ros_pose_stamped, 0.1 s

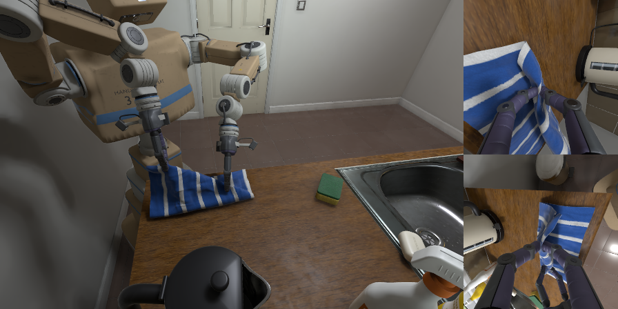R 412 -164 138, 42 -16 -89, -72 53 -44, 0, tips 0 -7 147, 0 7 148. L 526 -42 47, 47 -53 -71, 47 -53 71, 0, tips 0 4 147, 0 -11 148. Camera 850 -376 540, -53 57 -63, 73 69 1
right_pose: {position: {x: 0.4124, y: -0.1637, z: 0.1378}, orientation: {x: -0.452, y: 0.861, z: -0.174, w: 0.155}}
right_gripper: {position: 0.0000}
right_thumb: {thumb_x: 0.0000, thumb_y: -0.0066, thumb_z: 0.1470}
right_index: {index_x: 0.0000, index_y: 0.0075, index_z: 0.1480}
left_pose: {position: {x: 0.5260, y: -0.0423, z: 0.0471}, orientation: {x: 0.863, y: 0.330, z: 0.137, w: 0.357}}
left_gripper: {position: 0.0000}
left_thumb: {thumb_x: 0.0000, thumb_y: 0.0039, thumb_z: 0.1472}
left_index: {index_x: 0.0000, index_y: -0.0106, index_z: 0.1479}

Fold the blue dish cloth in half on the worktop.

right_pose: {position: {x: 0.4206, y: -0.1682, z: 0.1449}, orientation: {x: -0.452, y: 0.861, z: -0.174, w: 0.155}}
right_thumb: {thumb_x: 0.0000, thumb_y: 0.0086, thumb_z: 0.1399}
right_index: {index_x: 0.0000, index_y: -0.0146, index_z: 0.1367}
left_pose: {position: {x: 0.5324, y: -0.0402, z: 0.0635}, orientation: {x: 0.863, y: 0.332, z: 0.137, w: 0.356}}
left_thumb: {thumb_x: 0.0000, thumb_y: -0.0251, thumb_z: 0.1279}
left_index: {index_x: 0.0000, index_y: 0.0303, index_z: 0.1197}
